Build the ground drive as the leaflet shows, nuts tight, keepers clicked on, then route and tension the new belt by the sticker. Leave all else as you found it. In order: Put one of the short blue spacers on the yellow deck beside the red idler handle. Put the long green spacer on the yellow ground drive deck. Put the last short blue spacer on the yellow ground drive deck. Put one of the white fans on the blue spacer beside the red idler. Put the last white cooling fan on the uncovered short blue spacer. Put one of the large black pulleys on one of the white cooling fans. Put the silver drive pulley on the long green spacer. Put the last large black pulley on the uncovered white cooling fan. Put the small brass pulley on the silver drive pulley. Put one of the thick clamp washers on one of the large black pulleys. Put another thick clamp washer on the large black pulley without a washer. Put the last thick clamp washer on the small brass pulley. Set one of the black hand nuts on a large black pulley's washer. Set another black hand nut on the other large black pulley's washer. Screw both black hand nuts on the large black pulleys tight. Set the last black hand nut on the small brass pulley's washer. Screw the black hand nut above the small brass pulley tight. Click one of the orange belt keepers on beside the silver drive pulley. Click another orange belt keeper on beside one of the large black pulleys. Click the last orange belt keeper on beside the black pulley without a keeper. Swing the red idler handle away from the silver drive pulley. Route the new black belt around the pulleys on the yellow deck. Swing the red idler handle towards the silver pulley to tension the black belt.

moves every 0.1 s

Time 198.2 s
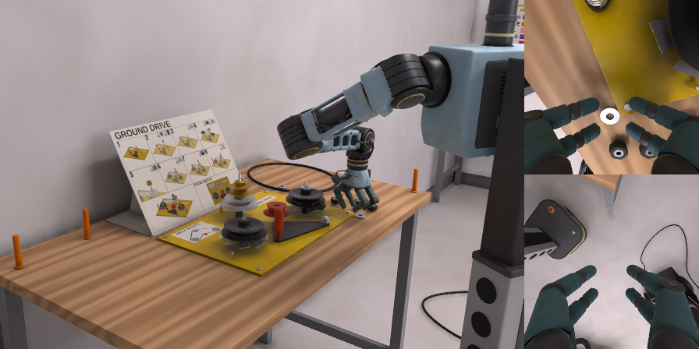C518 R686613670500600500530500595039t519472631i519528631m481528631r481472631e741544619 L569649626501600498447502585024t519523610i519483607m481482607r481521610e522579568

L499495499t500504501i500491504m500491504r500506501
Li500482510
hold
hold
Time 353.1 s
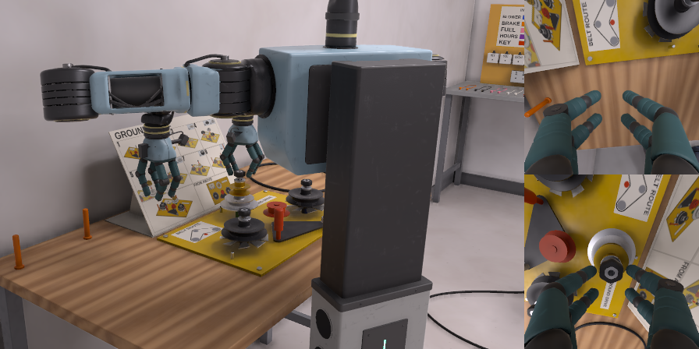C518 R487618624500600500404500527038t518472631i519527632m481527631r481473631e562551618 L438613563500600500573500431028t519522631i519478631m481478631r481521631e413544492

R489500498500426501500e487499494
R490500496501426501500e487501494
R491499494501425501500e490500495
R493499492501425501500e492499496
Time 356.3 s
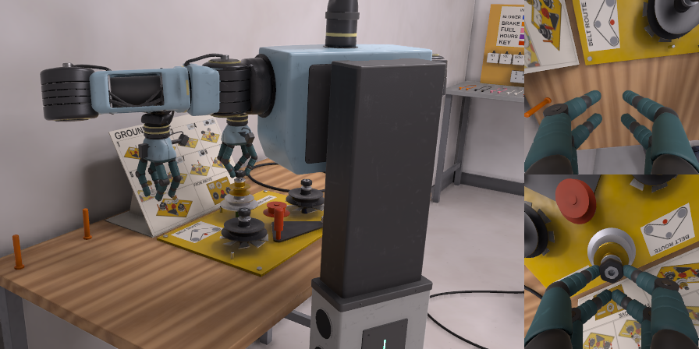C518 R484618624500600500407500464026t518479631i519521631m481507627r481494627e559550616 L438613563500600500573500431028t519522631i519478631m481478631r481521631e413544492

R513499500499572500500m500498499e510501505
R513500497499572500500e511500505
R512500495499573500500i500484495m500499500r500501500
R511499493500573500500t500510497m500501500r500499500
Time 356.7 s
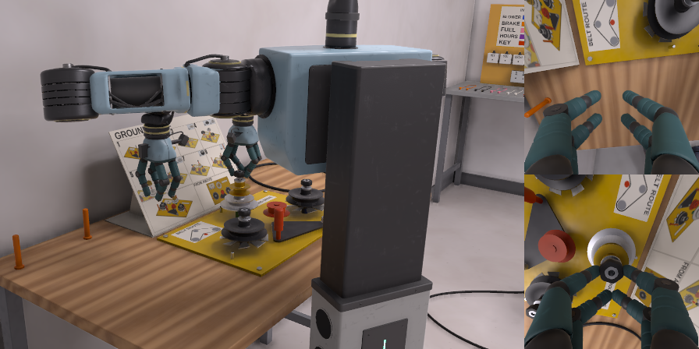C518 R487618624500600500412500547026t518479631i519521631m481507627r481493627e563550618 L438613563500600500573500431028t519522631i519478631m481478631r481521631e413544492

R509499491500572500500i500485495
R507499490500572500500t500509497m500501500r500499500e506501502
R505500489499572500500e503501501
R503500488499572500500t501510497i499484494m500499500r500501500
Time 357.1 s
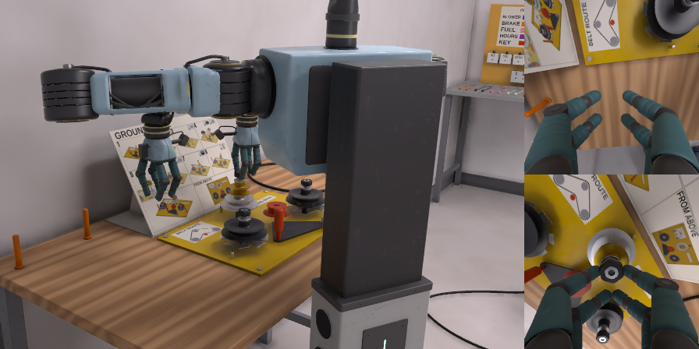C518 R490618621500600500477500597026t518479631i519521631m481508627r481492627e566551619 L438613563500600500573500431028t519522631i519478631m481478631r481521631e413544492

R500499488499572500500t501511497i499482494m500498499r500503499
R498499488500572500500t501512497i499481493m500496499r500504499
R496499489500572500500m500497499r500503499e493503497
R493499491500573500500t500510497i499483494m500498500r500501500e491503496
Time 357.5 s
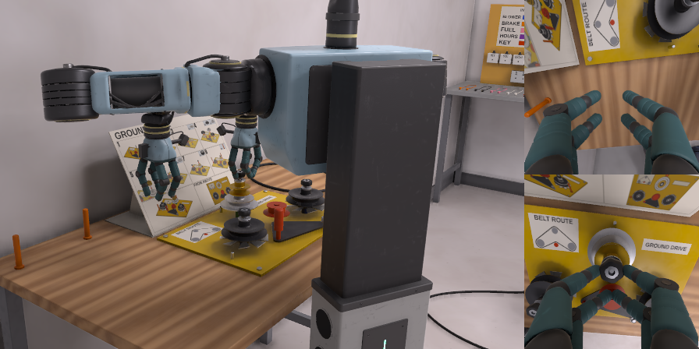C518 R489618617500600500558500581026t519479631i519521631m481507627r481494627e565553618 L438613563500600500573500431028t519522631i519478631m481478631r481521631e413544492

R494500493500561500500t500505499i500491498m500499500e491503496
R496500496500540500500t500500499i500499500m500500499r500500499e493503497
R499500498500520500500t500498500i500502500m500502500r500498500e498500499
Rt500496500i500504500m500505500r500496500
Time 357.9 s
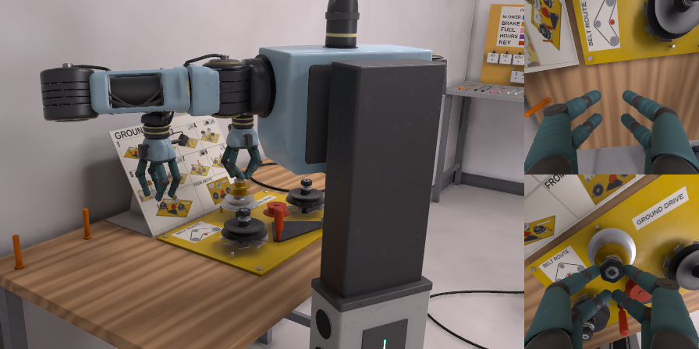C518 R487618615500600500593500538029t519478631i519523632m481508627r481493627e563553618 L438613563500600500573500431028t519522631i519478631m481478631r481521631e413544492

Rt500493500i500507499m500512502r500487502
Rt500493500i500505499m500514503r500485503
R501499499t500498500i500502500m500513503r500486503
Rm500509502r500491502
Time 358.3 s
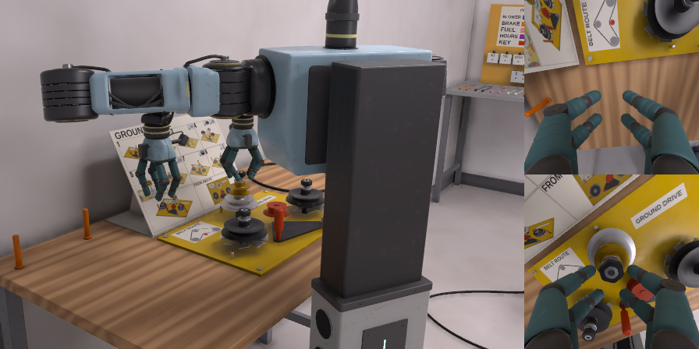C518 R487618615500600500593500536041t519471631i519528631m481521630r481479630e563553618 L438613563500600500573500431028t519522631i519478631m481478631r481521631e413544492

R501499500500497500500i500499500m500506501r500494501
R504499501500484500500
R506499502500467500500r500498501
R508499505500449501500
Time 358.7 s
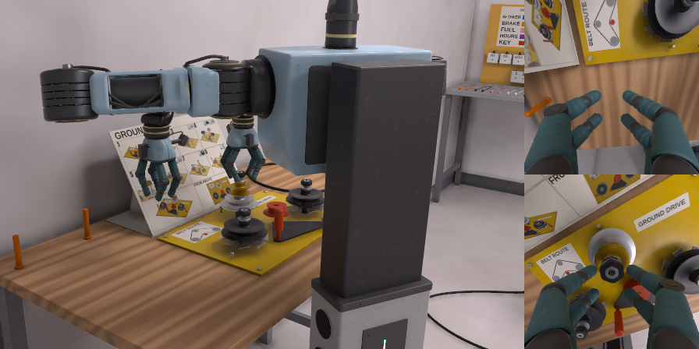C518 R488618616500600500586500551038t519473631i519527631m481526631r481474631e564553618 L438613563500600500573500431028t519522631i519478631m481478631r481521631e413544492

R508500507500436501500e507496503
R507500509500429500500e505495502
R506500511500426500500e501496501
R503499511500426500500e499498500
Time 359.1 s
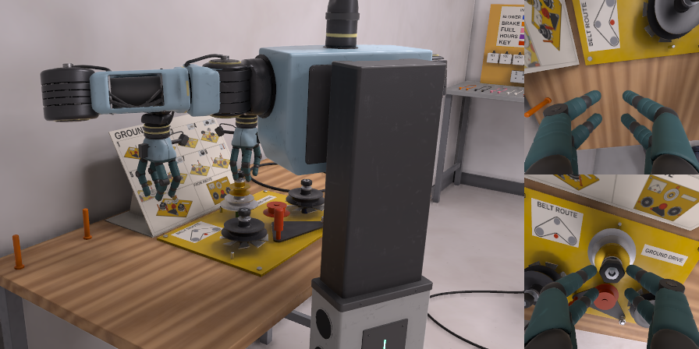C518 R489618618500600500535500594038t519473631i519527631m481526631r481473631e566552619 L438613563500600500573500431028t519522631i519478631m481478631r481521631e413544492

R501499511500426500500e499496500
R498499510501425501500e494498499
R496499510500425501500e494497498
R493499508500425501500
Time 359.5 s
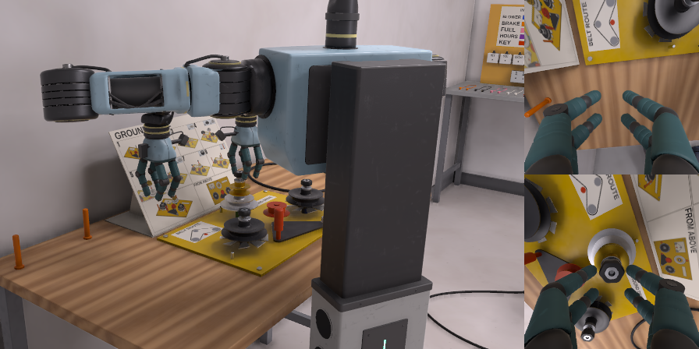C518 R489618622500600500441500580038t519473631i519527631m481526631r481473631e565551619 L438613563500600500573500431028t519522631i519478631m481478631r481521631e413544492

R492500506500425500500
R490500503501425500500
R489499501501425501500e486500494
R489499499500425501500e487498494
